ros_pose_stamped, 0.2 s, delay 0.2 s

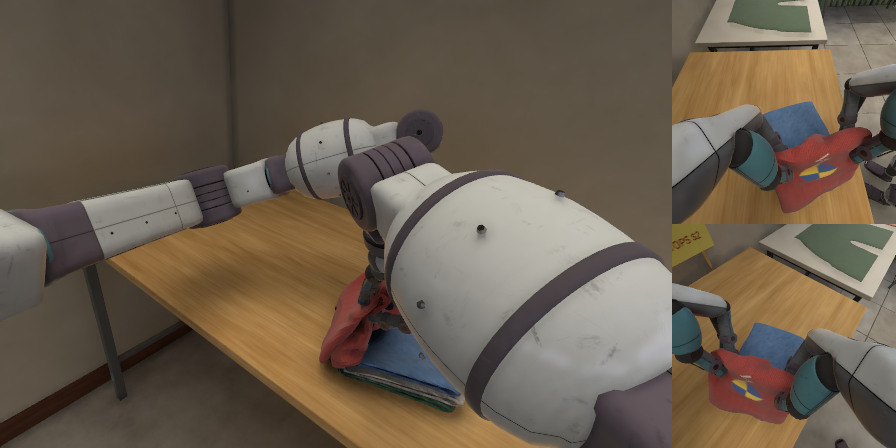R 649 207 966, -13 54 -83, 69 -55 -47, 4, tips 20 36 154, 30 60 154, 6 61 155. L 731 299 961, -56 1 -83, -68 56 47, 0, tips 20 -42 154, 30 -63 155, 6 -61 154. Base. Camera 393 -169 1321, 37 82 -44, 93 -36 9
right_pose: {position: {x: 0.6493, y: 0.2074, z: 0.9660}, orientation: {x: -0.880, y: -0.376, z: -0.049, w: 0.288}}
right_gripper: {position: 0.0037}
right_thumb: {thumb_x: 0.0197, thumb_y: 0.0362, thumb_z: 0.1536}
right_index: {index_x: 0.0301, index_y: 0.0597, index_z: 0.1540}
right_middle: {middle_x: 0.0056, middle_y: 0.0610, middle_z: 0.1546}
left_pose: {position: {x: 0.7311, y: 0.2986, z: 0.9606}, orientation: {x: 0.449, y: -0.843, z: -0.141, w: 0.259}}
left_gripper: {position: 0.0002}
left_thumb: {thumb_x: 0.0201, thumb_y: -0.0415, thumb_z: 0.1539}
left_index: {index_x: 0.0299, index_y: -0.0630, index_z: 0.1551}
left_middle: {middle_x: 0.0057, middle_y: -0.0612, middle_z: 0.1545}
base: {forward: 0.0000, left: 0.0000, turn_left: 0.000}

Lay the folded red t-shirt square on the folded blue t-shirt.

right_pose: {position: {x: 0.6695, y: 0.1908, z: 0.9424}, orientation: {x: -0.867, y: -0.358, z: -0.022, w: 0.344}}
right_gripper: {position: 0.0000}
right_thumb: {thumb_x: 0.0225, thumb_y: 0.0508, thumb_z: 0.1503}
right_index: {index_x: 0.0293, index_y: 0.0520, index_z: 0.1511}
right_middle: {middle_x: 0.0062, middle_y: 0.0563, middle_z: 0.1525}
left_pose: {position: {x: 0.7502, y: 0.2814, z: 0.9363}, orientation: {x: 0.449, y: -0.824, z: -0.200, w: 0.282}}
left_gripper: {position: 0.0000}
left_thumb: {thumb_x: 0.0231, thumb_y: -0.0589, thumb_z: 0.1484}
left_index: {index_x: 0.0293, index_y: -0.0514, index_z: 0.1503}
left_middle: {middle_x: 0.0061, middle_y: -0.0567, middle_z: 0.1523}
base: {forward: 0.0001, left: 0.0000, turn_left: 0.000}
